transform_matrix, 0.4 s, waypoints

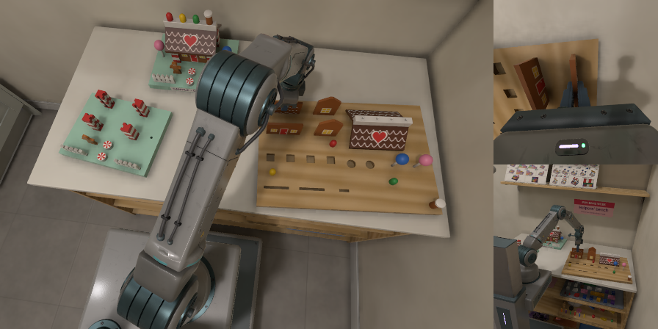R 630 -209 62, 0 0 -100, 100 8 1, 7. Base. Camera 144 -149 797, 34 5 -94, 13 -99 0
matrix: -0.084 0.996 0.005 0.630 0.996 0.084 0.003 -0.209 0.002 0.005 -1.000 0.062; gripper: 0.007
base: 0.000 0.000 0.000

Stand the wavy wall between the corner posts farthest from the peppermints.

matrix: -0.097 0.995 0.000 0.628 0.995 0.097 -0.006 -0.199 -0.006 -0.001 -1.000 0.092; gripper: 0.000
